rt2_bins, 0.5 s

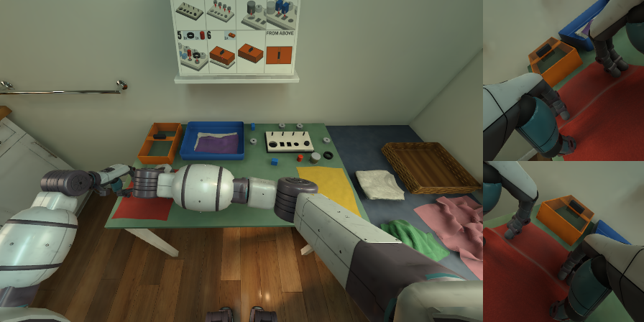R 552 319 20, 1 0 -100, 99 16 1, 42, tips 21 14 154, 30 77 155, 6 76 155. L 551 486 21, 1 0 -100, -99 15 -1, 43, tips 22 -22 154, 30 -74 155, 6 -96 154. Base. Head 0 52. Camera 167 -1 693, 62 0 -79, 0 -100 0

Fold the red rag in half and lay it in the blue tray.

0 133 128 128 128 128 128 196 128 128 128 128 121 128 128 121 128 133 127 128 128 128 128 203 128 126 129 128 135 128 128 128 128 128 128 128 128 128
